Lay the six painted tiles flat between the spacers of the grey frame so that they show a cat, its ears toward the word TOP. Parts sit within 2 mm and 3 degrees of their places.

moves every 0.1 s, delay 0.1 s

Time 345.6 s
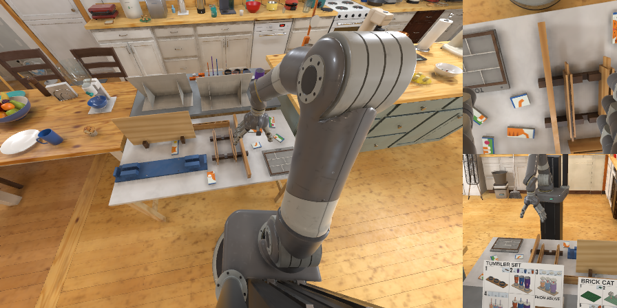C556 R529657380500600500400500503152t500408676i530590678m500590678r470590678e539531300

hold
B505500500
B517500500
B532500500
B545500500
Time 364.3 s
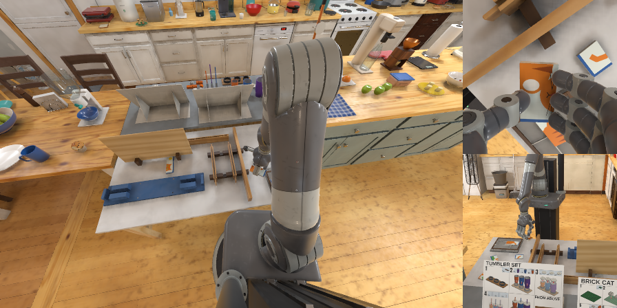C556 R545692356500600500539500592024t500476675i530523678m500523678r470523678e532537310

R551500500500484500500
R553500498500485500500
R552500496500486500500
R551500495500486499500
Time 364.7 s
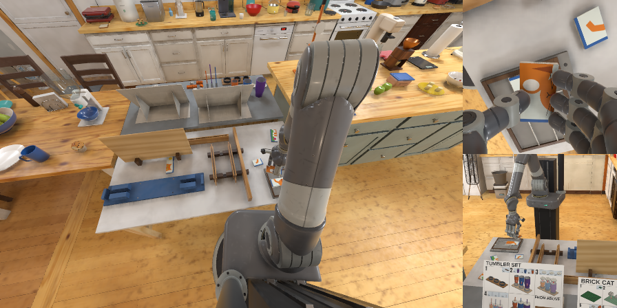C556 R565692356500600500519500598024t500476675i530523678m500523678r470523678e543537312

R551502495500487499500
R551506495500488500500
R547515496500489500500
R541524497500490499500
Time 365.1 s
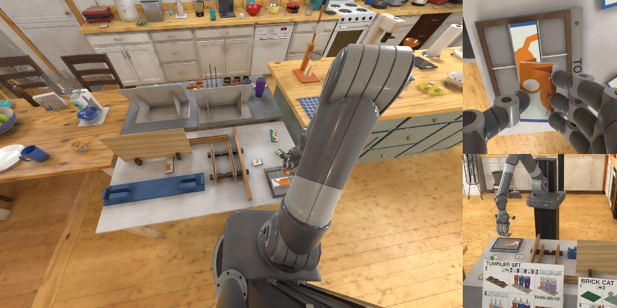C556 R588694354500600500498500600024t500476675i530523678m500523678r470523678e558540313

R527531498500492499500
R513532499501494500500
R505525499501496499500
R501515499
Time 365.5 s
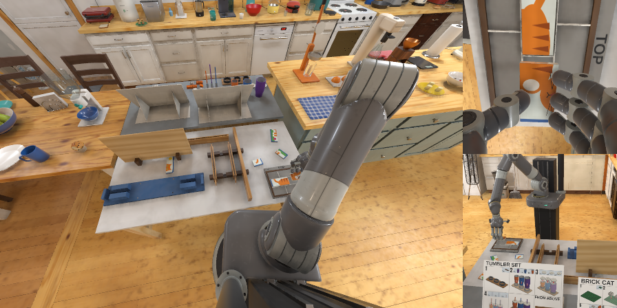C556 R600706353500600500485500599024t500476675i530523678m500523678r470523678e571549320

R499506500
hold
hold
R498504500503500500500
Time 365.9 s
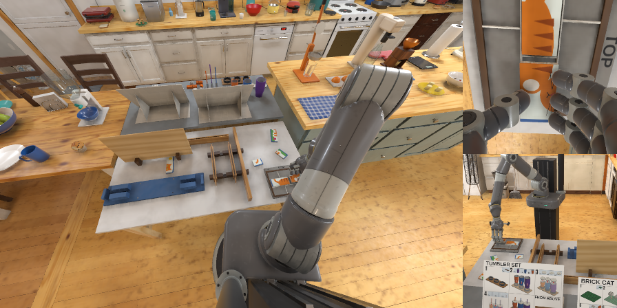C556 R601711353501600500484500599024t500476675i530523678m500523678r470523678e573552322

R498507499506500499500
R500508498506500499500
R499506498505500499500
R499505499503500499500
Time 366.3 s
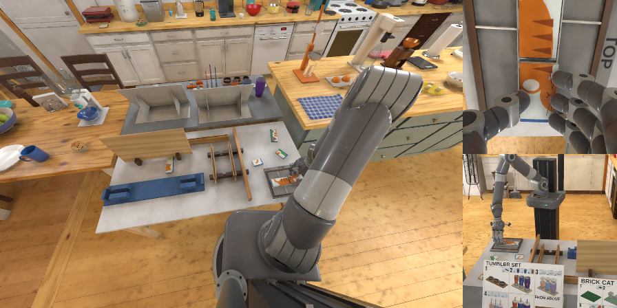C556 R601713353502600507484493598024t500476675i530523678m500523678r470523678e578552319

R500504499
R498502498
R497501497
R498501498498500501500
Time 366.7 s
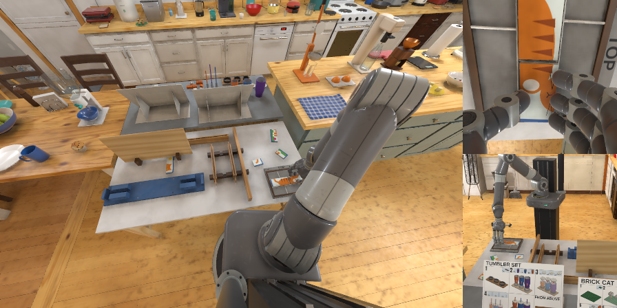C556 R600715352503600509484491598024t500476675i530523678m500523678r470523678e579553319

R499502500495500502500
R499503502494500503500
R500503502494500502500e490507513
R499502501
